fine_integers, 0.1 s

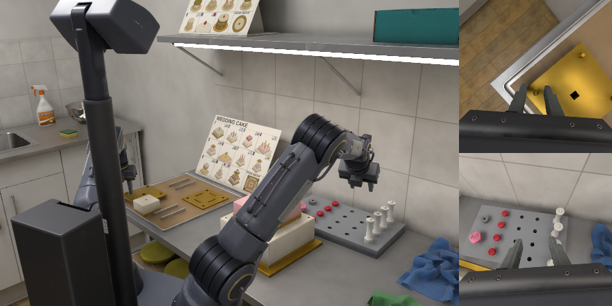R 674 -360 205, 64 0 -77, 0 -100 0, 46. L 595 580 40, 22 11 -97, 44 -90 0, 30. Base. Camera -573 -590 749, 82 47 -33, 48 -87 -3
67372,-36003,20450,29520,-53,10710,4603,59488,57975,3966,-29769,-6957,-3801,3030,0,0,0

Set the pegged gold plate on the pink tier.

67362,-36009,20463,29524,-57,10711,4603,59485,57962,3952,-29763,-6938,-3821,30,4,16,2
